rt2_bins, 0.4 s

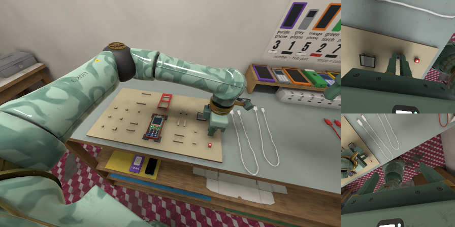R 471 -190 297, 0 0 -100, 0 -100 0, 110. L 498 38 33, 0 0 -100, -96 -28 0, 11. Base. Head 28 47. Camera 172 37 438, 60 32 -73, 47 -88 0

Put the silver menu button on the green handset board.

0 128 128 128 128 128 128 0 128 128 132 128 128 128 231 128 128 128 128 128
